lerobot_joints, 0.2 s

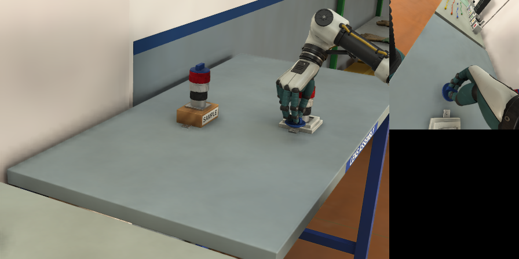R joints 34 26 80 60 -102 -66, 518 -312 63, 0 0 -100, 29 96 0, 5, tips 15 38 124, 24 58 126, 6 59 125, -10 40 59, -21 39 54. Torso joints 386. Base. Camera 53 1069 575, 44 -82 -36, -87 -49 4
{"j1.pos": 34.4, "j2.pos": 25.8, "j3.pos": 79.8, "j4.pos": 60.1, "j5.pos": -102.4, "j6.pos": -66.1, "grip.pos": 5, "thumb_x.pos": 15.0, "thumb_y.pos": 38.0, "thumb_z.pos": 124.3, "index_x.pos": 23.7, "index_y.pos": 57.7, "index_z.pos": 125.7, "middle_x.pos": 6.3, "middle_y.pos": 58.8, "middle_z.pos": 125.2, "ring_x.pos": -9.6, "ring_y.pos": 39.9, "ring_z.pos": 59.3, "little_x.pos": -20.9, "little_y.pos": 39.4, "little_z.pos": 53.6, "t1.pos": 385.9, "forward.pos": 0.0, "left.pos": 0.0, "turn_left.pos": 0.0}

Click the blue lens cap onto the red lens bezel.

{"j1.pos": 30.4, "j2.pos": 29.5, "j3.pos": 86.9, "j4.pos": 60.5, "j5.pos": -95.3, "j6.pos": -51.2, "grip.pos": 0, "thumb_x.pos": 18.2, "thumb_y.pos": 64.4, "thumb_z.pos": 112.0, "index_x.pos": 20.6, "index_y.pos": 42.3, "index_z.pos": 119.6, "middle_x.pos": 5.6, "middle_y.pos": 45.5, "middle_z.pos": 119.1, "ring_x.pos": -9.7, "ring_y.pos": 40.0, "ring_z.pos": 58.0, "little_x.pos": -20.5, "little_y.pos": 39.6, "little_z.pos": 52.8, "t1.pos": 385.9, "forward.pos": 0.0, "left.pos": 0.0, "turn_left.pos": 0.0}
